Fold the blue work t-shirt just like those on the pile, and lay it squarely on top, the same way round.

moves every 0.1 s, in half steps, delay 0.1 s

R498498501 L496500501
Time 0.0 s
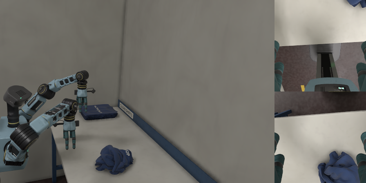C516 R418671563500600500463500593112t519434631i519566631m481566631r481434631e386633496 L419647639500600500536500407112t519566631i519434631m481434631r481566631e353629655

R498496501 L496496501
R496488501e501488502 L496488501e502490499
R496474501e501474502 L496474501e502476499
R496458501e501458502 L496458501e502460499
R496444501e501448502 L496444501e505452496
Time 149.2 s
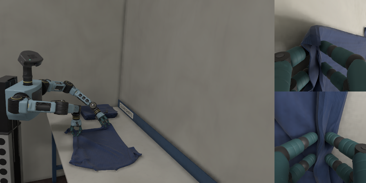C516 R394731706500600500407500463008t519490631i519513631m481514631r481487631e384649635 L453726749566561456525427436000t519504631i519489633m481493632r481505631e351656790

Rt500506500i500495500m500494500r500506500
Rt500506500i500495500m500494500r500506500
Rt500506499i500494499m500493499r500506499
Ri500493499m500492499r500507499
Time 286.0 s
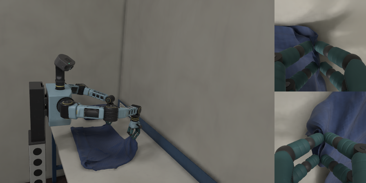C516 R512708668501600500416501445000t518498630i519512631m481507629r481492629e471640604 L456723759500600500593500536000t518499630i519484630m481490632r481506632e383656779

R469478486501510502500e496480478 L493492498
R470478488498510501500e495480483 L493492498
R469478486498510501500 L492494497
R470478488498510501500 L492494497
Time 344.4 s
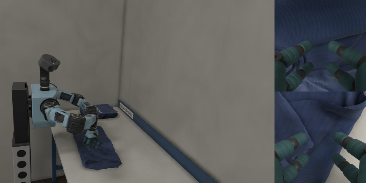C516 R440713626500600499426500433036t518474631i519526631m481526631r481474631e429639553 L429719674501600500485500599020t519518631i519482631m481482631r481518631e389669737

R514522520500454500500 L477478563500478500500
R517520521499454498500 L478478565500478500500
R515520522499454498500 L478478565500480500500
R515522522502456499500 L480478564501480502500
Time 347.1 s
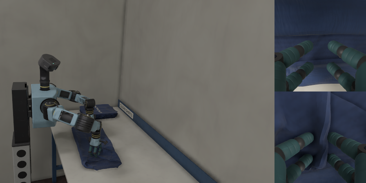C516 R446731633500600499466499406017t518484631i519517631m481517631r481480631e438643565 L423712693500600500464500593020t519518631i519482631m481482631r481518631e378667754

Rt500505500i500495500m500495500r500504500
Rt500505500i500495500m500495500r500505500
Rt500505500i500495500m500495500
Rt500506500i500495500m500495500r500505500
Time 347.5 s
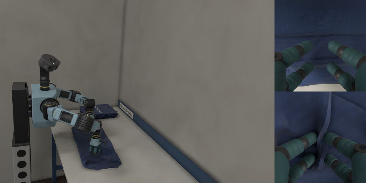C516 R446731633500600499466499406006t518490631i519511631m481511631r481485631e438643565 L423712693500600500464500593020t519518631i519482631m481482631r481518631e378667754

Rt500506500i500495500m500495500r500505500
Rt500506500i500495500m500495500r500505500
Rt500507499i500493499m500495500r500505500
Rt500503499i500492499m500494500r500506500
Ri500496498m500493499r500507499
Rr500508499
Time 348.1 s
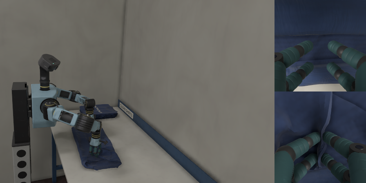C516 R446731633500600499466499406000t518493633i519510633m481507633r481489632e438643565 L423712693500600500464500593020t519518631i519482631m481482631r481518631e378667754

Rt500509496i500489495m500491495r500509496
Rt500515493i500479490m500481489r500519490
Rt500520489i500471484m500473483r500527484
Rt500521488i500469482m500472482r500528483
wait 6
R497496497
R497492497
R496488495
R495486493
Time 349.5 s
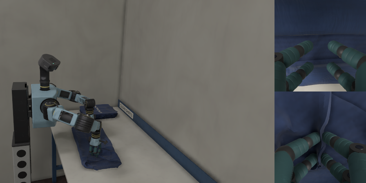C516 R446731633500600499466499406000t518494632i519509632m481506632r481490632e438643565 L423712693500600500464500593020t519518631i519482631m481482631r481518631e378667754

R496490489500492500500
R493494483500484500500
R494498479500476500500
R494500479500474500500
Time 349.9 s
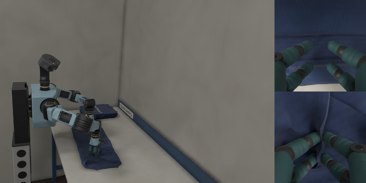C516 R445729631500600500471500404000t518494632i519509632m481506632r481490632e437642563 L423712693500600500464500593020t519518631i519482631m481482631r481518631e378667754

R493502477500474500500
R491502478500474500500
R491502478499474498500
R492500480499474498500
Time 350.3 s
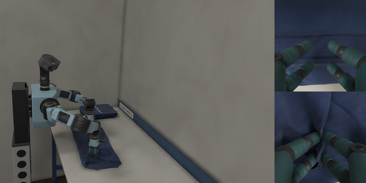C516 R444730627500600500485500401000t518494632i519509632m481506632r481490632e434642559 L423712693500600500464500593020t519518631i519482631m481482631r481518631e378667754

R494500485500482500500
hold
R499500496500496500500
hold
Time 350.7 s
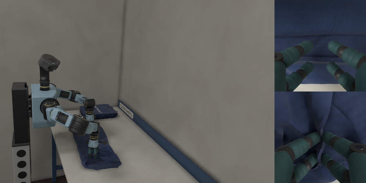C516 R444730625500600500495500400000t518494632i519509632m481506632r481490632e432643557 L423712693500600500464500593020t519518631i519482631m481482631r481518631e378667754

hold
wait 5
R497498503 L510502498500514500500t500506500i500493500m500494500r500506500
L524504495500530500500t500508500i500492500m500492500r500508500
R498500505 L534506493500542500500
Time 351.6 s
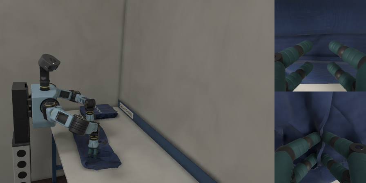C516 R444730625500600500495500400000t518494632i519509632m481506632r481490632e432643557 L424712692500600500467500594026t519521631i519479631m481480631r481521631e379666754

R500500506 L538506492499546498500
R500500506 L538506492499548498500
R500498506 L538506492499548498500
R498498507 L538508492500548500500
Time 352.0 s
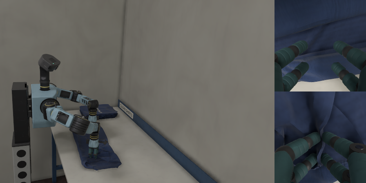C516 R444730626500600500495500400000t518494632i519509632m481506632r481490632e433643558 L431713691500600500492500600036t519526631i519475631m481474631r481526631e382665751

L537508490499548498500
R498500507 L539508489499548498500
L538506492499548498500
R500500506 L538506492499548498500
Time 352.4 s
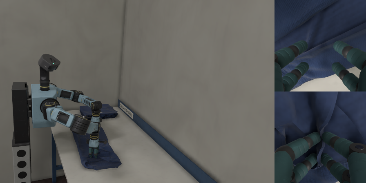C516 R444730627500600500495500400000t518494632i519509632m481506632r481490632e434643558 L437715689500600500519500598036t519526631i519474631m481474631r481526631e385664747

R500498506 L538506492499548498500
R500498506 L537506490499548498500
R498498507 L537506490499548498500
R498500507 L538508492499548498500
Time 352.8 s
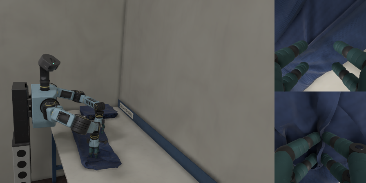C516 R445730628500600500495500400000t518494632i519509632m481506632r481490632e434643559 L443716688500600500544501590036t519526631i519474631m481474631r481526631e389663743

R498500507 L538508492499548498500
L538508492501548497500
R500498506 L538506492501548497500
L539506491501548497500
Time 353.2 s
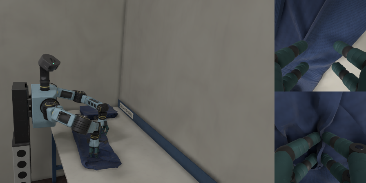C516 R445730629500600500495500400000t518494632i519509632m481506632r481490632e435643560 L450718686500600500566501575036t519526631i519474631m481474631r481526631e392661738

R498498507 L538506492499548498500
R498500507 L538506492500548500500
R498500507 L537508490499546498500
L535516484499540498500
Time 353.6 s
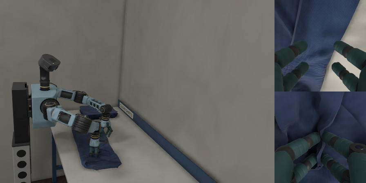C516 R445730630500600500495500400000t518494632i519509632m481506632r481490632e436643561 L456719685499600500584501554036t519526631i519474631m481474631r481526631e395660732

L532524479501534497500
L530532473501528497500
L528534472501526497500
L518534480
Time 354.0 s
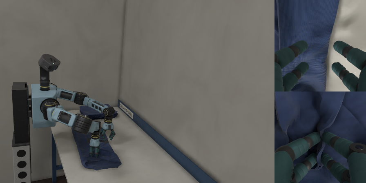C516 R445730630500600500495500400000t518494632i519509632m481506632r481490632e436643561 L462723681499600500593501537036t519526631i519474631m481474631r481526631e397660723

L509532490499510498500
L501530497
L498528501
L498528501
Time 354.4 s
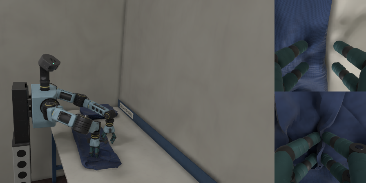C516 R445730630500600500495500400000t518494632i519509632m481506632r481490632e436643561 L464728679500600500595500531036t519526631i519474631m481474631r481526631e398661717

L498526501
L497518499
hold
L496502501
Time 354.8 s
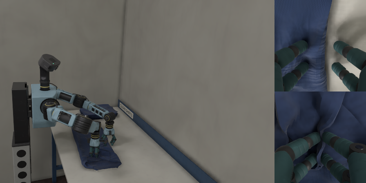C516 R445730630500600500495500400000t518494632i519509632m481506632r481490632e436643561 L464732679500600499595500532036t519526631i519474631m481474631r481526631e398663715

Li500499500
hold
hold
hold
Lm500499500
R497498503 Li500499500
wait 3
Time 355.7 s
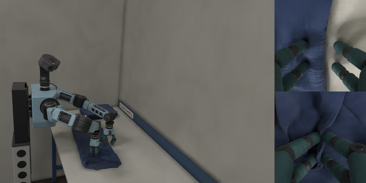C516 R445730630500600500495500400000t518494632i519509632m481506632r481490632e436643562 L464732679500600499595500532036t519526631i519474631m481474631r481526631e398663715

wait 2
Lt500495500i500505500m500504500r500495500
hold
Lt500495500m500504500r500495500
Lt500495500i500505500m500504500r500495500
Lt500495500i500505500m500504500r500495500
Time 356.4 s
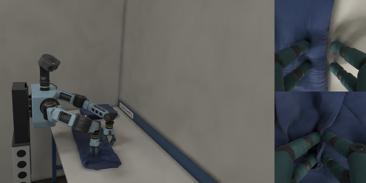C516 R445730630500600500495500400000t518494632i519509632m481506632r481490632e436643562 L464732679500600499595500532028t519522631i519478631m481477631r481522631e398663715

Lt500495500i500505500m500504500r500495500
Lt500495500i500505500m500504500r500495500
Lt500495500i500505500m500504500r500495500
Lt500495500i500505500m500505500r500495500
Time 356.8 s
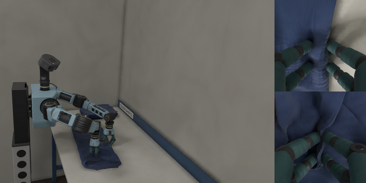C516 R445730630500600500495500400000t518494632i519509632m481506632r481490632e436643562 L464732679500600499595500532017t519516631i519482631m481481631r481516631e398663715

Lt500495500i500505500m500499500r500495500
Lt500495500i500505500r500495500
Lt500495500i500506500m500498500r500495500
Lt500495500i500506500r500495500
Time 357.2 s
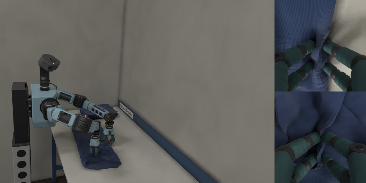C516 R445730630500600500495500400000t518494632i519509632m481506632r481490632e436643562 L464732679500600500595500532008t519510631i519486632m481482631r481511631e398663715

Lt500495500i500507499r500495500
Lt500494499i500502499r500494500
Lt500493499r500494500
Lt500498499r500494499
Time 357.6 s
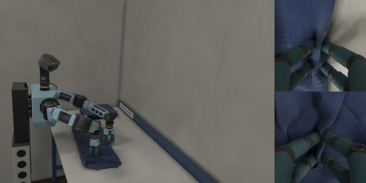C516 R445730630500600500495500400000t518494632i519509632m481506632r481490632e436643562 L464732679500600500595500532004t519507632i519487633m481481631r481507632e398663715

Lt500492496i500514495m500510497r500490495
Lt500486492i500524489m500520492r500482489
Lt500481489i500531484m500527488r500476484
Lm500523489
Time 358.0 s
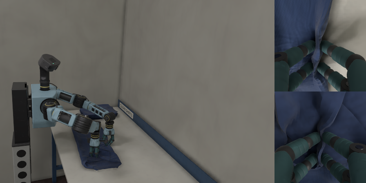C516 R445730630500600500495500400000t518494632i519509632m481506632r481490632e436643562 L464732679500600500595500532002t519505632i519487632m481484630r481502631e398663715

Lr500478485
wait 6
L497498503
L497496508
L498496512500496500500
L500496515500494500500
L500498517500492500500
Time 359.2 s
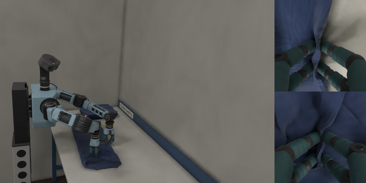C516 R445730630500600500495500400000t518494632i519509632m481506632r481490632e436643562 L464732680500600500595500532001t519505632i519488632m481485630r481502630e398663716

L500500517502492499500
L499500513
hold
L498500505500498500500
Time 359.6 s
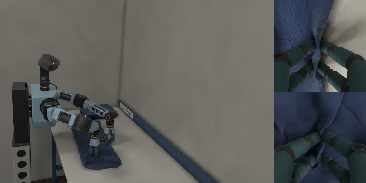C516 R445730630500600500495500400000t518494632i519509632m481506632r481490632e436643562 L465732682500600500593500536001t519505632i519488632m481485630r481502630e398663717

hold
hold
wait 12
R498502501t500518490i500473485m500476485r500525486
R498504501t500506495i500486492m500490493r500512493
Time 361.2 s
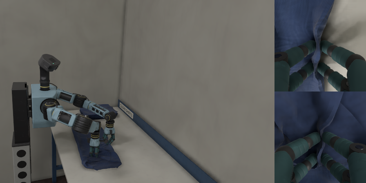C516 R445730630500600500495500400000t518494632i519509632m481506632r481490632e436643562 L465732683500600500593500537001t519505632i519488632m481485630r481502630e398663717

Rt500493498i500502497m500506498r500498498
Rt500489499i500509499m500512499r500492499
Rt500488500i500511500m500513500r500490500
Rt500492501i500509501
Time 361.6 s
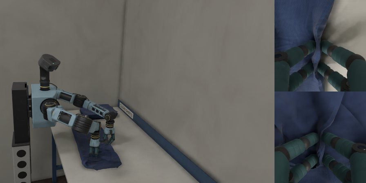C516 R445731630500600500495500400006t518489630i519511630m481510631r481488630e436643562 L465732683500600500593500537001t519505632i519488632m481485630r481502630e398663717

Rt500497500i500503500m500504500r500497500
hold
Rt500501500m500499500
R497500499t500502499i500496499m500496499r500503499
R498500494t500506498i500491497m500491497r500508497
R496500491t500507498i500489497m500490497r500510497
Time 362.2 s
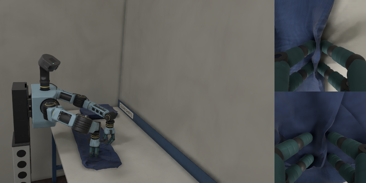C516 R445731630500600500495500400020t518482631i519518631m481518631r481482630e436643562 L465732683500600500593500537001t519505632i519488632m481485630r481502630e398663717

R498500490t500505499i500493498m500493498r500507498
R497500488t500501500i500497500m500498500r500503500
R498500484t500500501i500501501m500501501r500500501
R499498481t500499501i500502501m500502501r500498501
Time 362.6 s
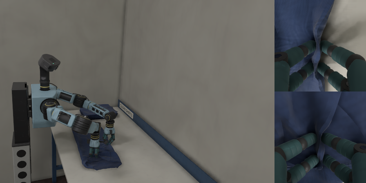C516 R445731628500600500495500400005t518488629i519509628m481510628r481490628e435643560 L465732683500600500593500537001t519505632i519488632m481485630r481502630e398663717

R498498479i500502501m500502501r500498501
R498498479i500502501m500502501r500498501
R498498479t500499501i500502501m500502501
R500498478i500502501m500502501r500498501
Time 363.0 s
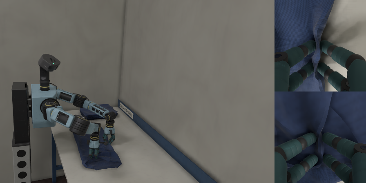C516 R445731625500600500495500400007t518487630i519511630m481512630r481488630e433643557 L465732683500600500593500537001t519505632i519488632m481485630r481502630e398663717

R499498477
R497498477
R497498477
R499492481
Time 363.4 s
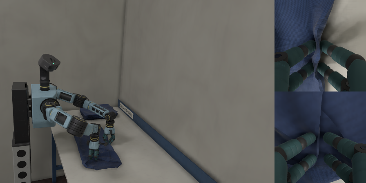C516 R446731621500600500495500400010t518486631i519512630m481513630r481486630e430644554 L465732683500600500593500537001t519505632i519488632m481485630r481502630e398663717

R502480482
R502468484
R503462486
R512452482500494500500t500496500i500506501m500505501r500496501
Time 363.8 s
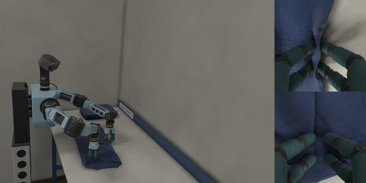C516 R446729618500600500495500400010t518486631i519512631m481513630r481486630e427643551 L465732683500600500593500537001t519505632i519488632m481485630r481502630e398663717

R528438478501486502500
R542424470501478502500
R550418468498474501500m500502500r500498500
R543430472498476501500i500501500
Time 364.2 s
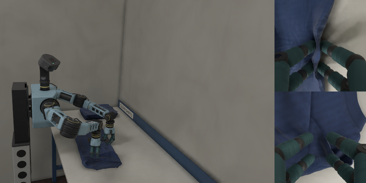C516 R450720615500600501501501400018t518482631i519517631m481517631r481483631e422642547 L465732683500600500593500537001t519505632i519488632m481485630r481502630e398663717

R526454483
hold
hold
R500496500
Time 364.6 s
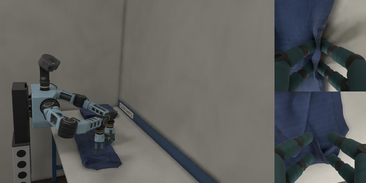C516 R455711611500600500511500401020t518482631i519518631m481518631r481482631e420642545 L465732683500600500593500537001t519505632i519488632m481485630r481502630e398663717

hold
R498498501 L496498501i500529485
L496494501t500488493i500522489m500517493r500486491
L498490501t500501497i500507496m500507498r500502497
Lt500511499i500497499m500499501r500514500
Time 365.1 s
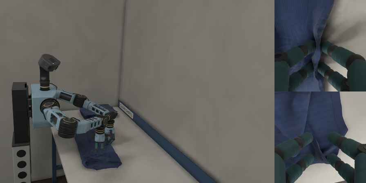C516 R456711611500600500512500401020t518482631i519518631m481518631r481482631e420641545 L465732683500600500593500537002t519506632i519488632m481485630r481502630e398663717

Lt500511500i500494500m500497502r500515501
Lt500511501i500492501m500495502r500514501
Lt500504501i500496501m500497501r500507501
Li500499500m500499500r500501500
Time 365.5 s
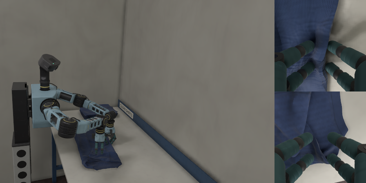C516 R456711611500600500512500401020t518482631i519518631m481518631r481482631e420641545 L465731683500600500593500537019t519518631i519483631m481483631r481518631e398662717

Lt500499500
L496498501
hold
L501498504
L509498507
L516498509
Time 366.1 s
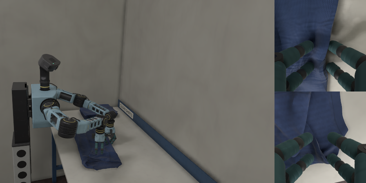C516 R456711611500600500512500401020t518482631i519518631m481518631r481482631e420641545 L465731683500600500593500537019t519518631i519483631m481483631r481517631e398662717

L521498511
L523498510
L521496511
L514488509
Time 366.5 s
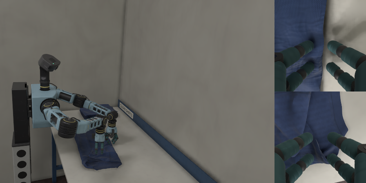C516 R456711611500600500512500401020t518482631i519518631m481518631r481482631e420641545 L469731684499600500593501537019t519518631i519483631m481483631r481517631e399661712

L507476508
L500466506
L496460506
L493468505
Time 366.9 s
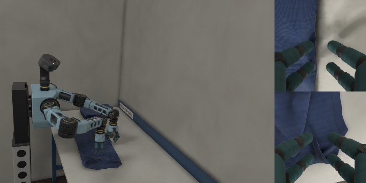C516 R456711611500600500512500401020t518482631i519518631m481518631r481482631e420641545 L471727685500600500593500537019t519518631i519483631m481483631r481517631e399659708

hold
L496490501
hold
hold
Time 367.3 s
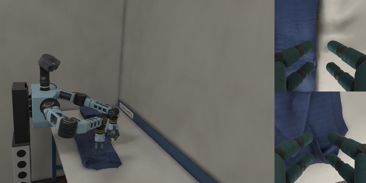C516 R456711611500600500512500401020t518482631i519518631m481518631r481482631e420641545 L471724686500600500593500537019t519518631i519483631m481483631r481517631e399658712

hold
R514500529500506500500t500492500i500508500m500508500r500492500 L480494504499488498500t500508500i500491500m500492500r500508500
R531504557500514500500t500490500i500510500m500510500r500490500 L465490505499478498500t500510500i500489500m500489500r500511500
R544506579500520500500e575472569 L452488508500468500500
